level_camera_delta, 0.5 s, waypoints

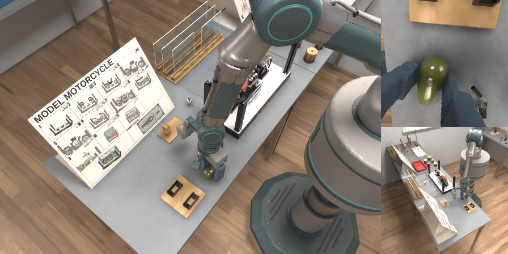R 42 933 457, 1 100 0, -63 0 77, 39. Base. Camera 1706, -2 83 55, 100 2 0

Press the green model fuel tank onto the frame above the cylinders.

R499420501500500500489 B500500500
